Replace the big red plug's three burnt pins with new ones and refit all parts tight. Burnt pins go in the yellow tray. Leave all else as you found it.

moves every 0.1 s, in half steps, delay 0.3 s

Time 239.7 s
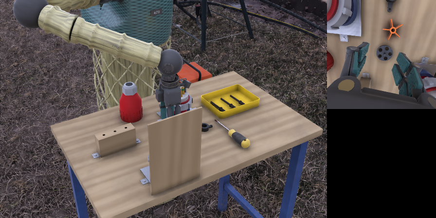C533 R501708546500600501536501407066e390611571

hold
hold
R502516499
R502532499
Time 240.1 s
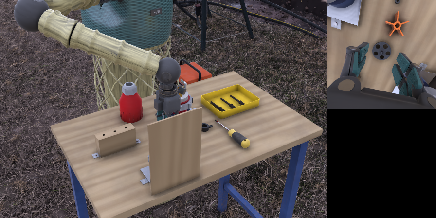C533 R500713544500600500548500412066e390613570

R502544499
R501546502e505526496
R501536502499500498500e501524497
R501522502e504510498
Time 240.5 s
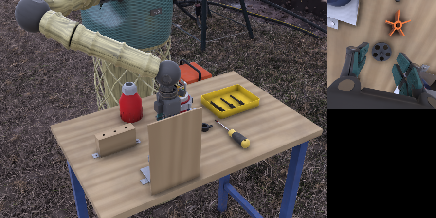C533 R500716544500600500548500412066e391614570

R501510502
hold
hold
R500498500500502500482
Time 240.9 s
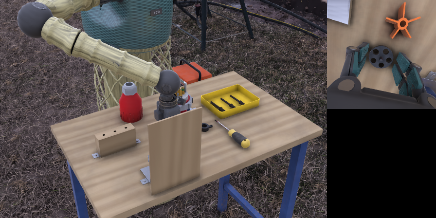C533 R500724543500600500548500412066e392618569

hold
R501498502500500500500
R503500501
hold
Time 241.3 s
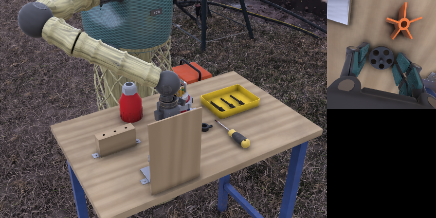C533 R500724544500600500547500412060e393618569

R500500500500500500495
hold
hold
R501486502
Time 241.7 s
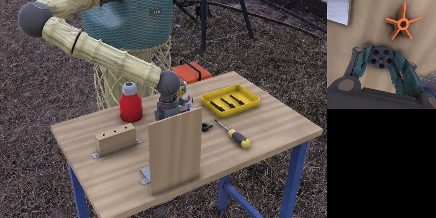C533 R500724544500600500547500412052e393618569

R501470502
R502446504
R502426510e482474508
R509412533e484466509
R515404557e487458510
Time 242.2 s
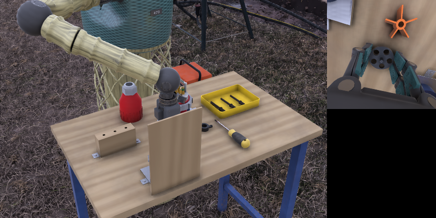C533 R500718544501600500547500412052e391614570

R521400576e493456510
R524402588e498454510
R526414600e508456507
R528432610e515462504
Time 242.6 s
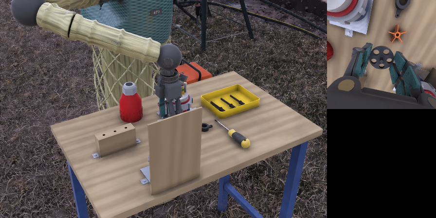C533 R502701552501600499547499412052e388608571

R528462610e526472499
R526492600e531484495
R517516567503500501500
R508526532
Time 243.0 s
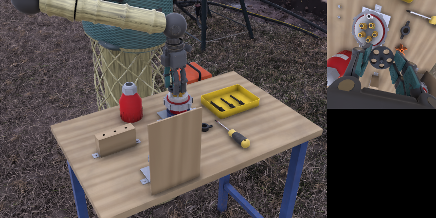C533 R508683577501600499547499412052e391598573

R502520510
R502508504
hold
hold
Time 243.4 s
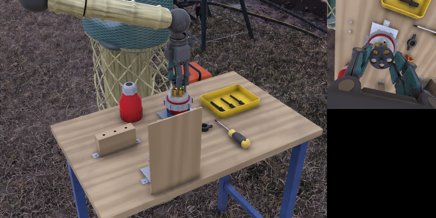C533 R511687586500600500547500412052e395597572

hold
R498504501
R498508501
R499510503
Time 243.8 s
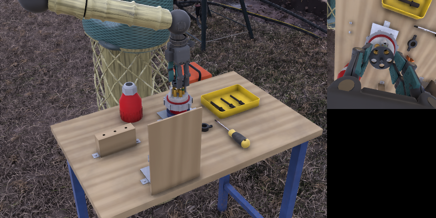C533 R511687586500600500547500412052e395598572

R501510502
R501510502
R500510500
R500510500
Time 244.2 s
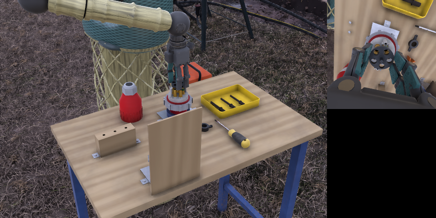C533 R510689586500600500547500412052e395598572

R501510502
R501510502
R501510502
R500512500
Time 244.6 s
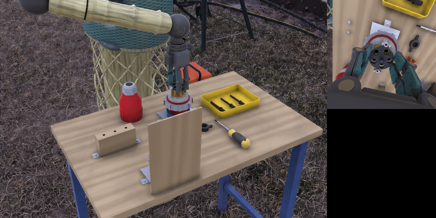C533 R510691586500600500547500412052e396599572

R500512500e501512497
R500510500
R500510500
R501510502
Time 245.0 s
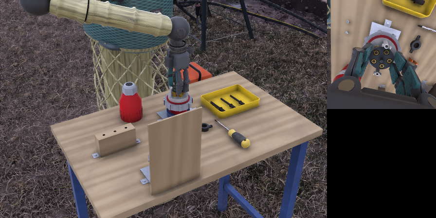C533 R510694586500600500547500412052e396601571

R501510502
R501510502
R500510500
R500510500
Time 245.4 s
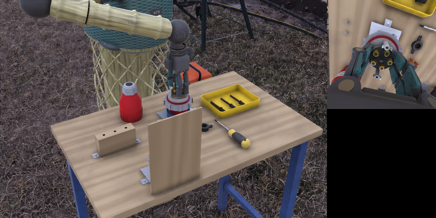C533 R510696586500600500547500412052e396602571

R501508502
R501504502
R501500502
hold
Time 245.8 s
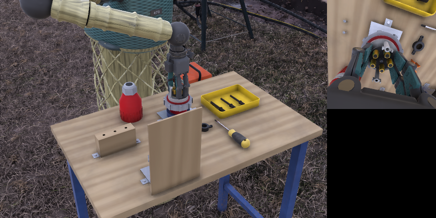C533 R510698586500600500547500412052e397602570

R500500500
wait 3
R503500501500500500512
hold
R500500500
hold
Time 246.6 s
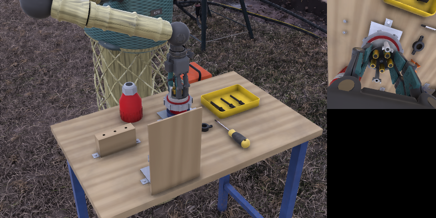C533 R510698586500600500547500412054e397602570

R500488500
R501472502
R501454502
R501438502e489476509
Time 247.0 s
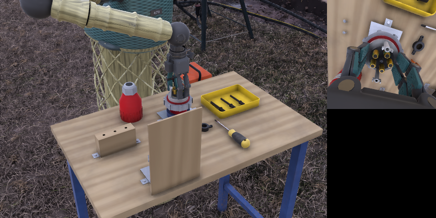C533 R510697586500600500547500412064e397602571

R501442493500486500460e488482508
R503462479500464500460e491490504
R506484464500444500460e496504500
R507496453500426500470e498516496
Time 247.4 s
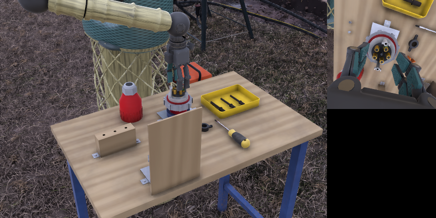C533 R510687586500600500548500412064e395598572

R506498449498414501500e500516496
R505498447497412499500e501512497
R505502447499412498500e501514497
R507510447500412500500e504518494
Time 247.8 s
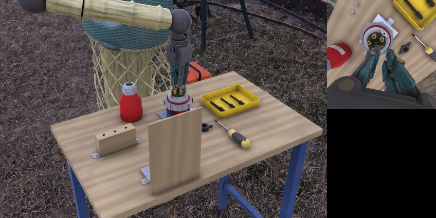C533 R511684577500600501583500444016e394598572

R505526447498414501500e507524492
R505554452497422499500e511532491
R503580463499436498500e515542489
R503596477499460498500e515544489
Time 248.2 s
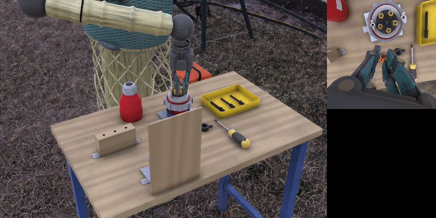C533 R512685566500600501600500507016e394602571

R501596488497480499500e517540490
R501578497497492499500e512534492
R501552502
R500524504
